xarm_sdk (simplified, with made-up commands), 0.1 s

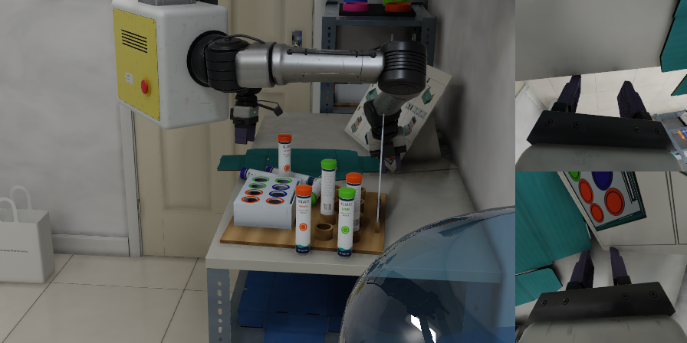R 524 -237 890, 32 8 -94, 76 -61 21, 29. L 347 238 871, -12 -9 -99, -76 -63 15, 60. Base. Camera -740 -1607 1528, 49 80 -34, 85 -52 0
right.set_servo_cartesian([524.1, -237.5, 889.7, 167.7, -14.9, 54.5])
right.set_gripper_position(261)
left.set_servo_cartesian([347.3, 237.8, 870.6, 171.2, 0.4, -50.4])
left.set_gripper_position(543)
base.move(0.0, 0.0, 0.0)

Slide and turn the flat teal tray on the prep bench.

right.set_servo_cartesian([552.2, -261.5, 888.8, 168.8, -14.7, 53.2])
right.set_gripper_position(472)
left.set_servo_cartesian([354.5, 234.0, 871.3, 171.3, 0.0, -50.6])
left.set_gripper_position(541)
base.move(-0.1, -0.1, 0.0)
